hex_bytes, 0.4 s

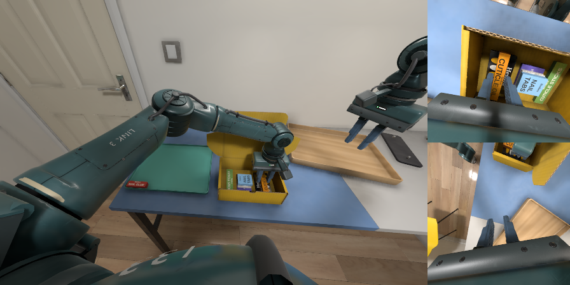R 397 253 304, 0 100 0, -44 0 90, 22. L 191 459 329, 1 100 0, -100 1 8, 25. Base. Head 17 40. Camera 501, 0 64 77, 100 0 0

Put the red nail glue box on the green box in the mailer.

800800800800800800CDC80A84F6BC7FF7FE7B9C53800800800800800
